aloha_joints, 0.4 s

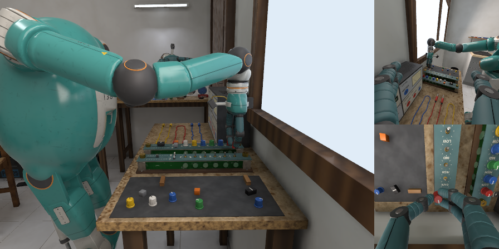R joints 69 33 -42 69 -118 102 126, 560 -171 95, 0 0 -100, -6 100 0, 6, tips 0 -12 145, 12 10 146, -12 12 147. L joints 19 38 37 111 -60 91 -128, 368 293 339, 29 -96 -7, -96 -29 4, 126, tips 0 75 145, 12 -74 147, -12 -74 147. Torso joints 486. Base. Camera 425 -809 314, -1 97 -25, 100 1 -2
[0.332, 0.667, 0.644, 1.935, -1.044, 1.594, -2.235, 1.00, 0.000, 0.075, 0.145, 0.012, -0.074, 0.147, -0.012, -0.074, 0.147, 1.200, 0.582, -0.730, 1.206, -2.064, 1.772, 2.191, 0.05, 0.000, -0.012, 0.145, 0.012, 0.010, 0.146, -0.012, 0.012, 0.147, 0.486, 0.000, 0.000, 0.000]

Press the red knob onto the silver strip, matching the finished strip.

[0.332, 0.666, 0.644, 1.934, -1.044, 1.595, -2.236, 1.00, 0.000, 0.075, 0.145, 0.012, -0.074, 0.147, -0.012, -0.074, 0.147, 1.194, 0.519, -0.731, 1.158, -2.109, 1.750, 2.416, 0.00, 0.000, -0.005, 0.142, 0.012, 0.006, 0.145, -0.012, 0.006, 0.145, 0.486, 0.000, 0.000, 0.000]
